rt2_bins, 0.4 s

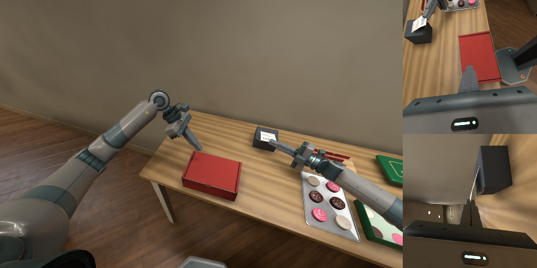R 703 -252 109, 58 81 -9, -21 3 -98, 0. L 560 97 165, -9 -57 -82, -99 14 1, 0. Base. Camera 137 13 666, 71 12 -70, 17 -99 0

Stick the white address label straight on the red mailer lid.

0 104 144 158 135 118 129 255 128 128 128 128 128 128 255 128 128 128
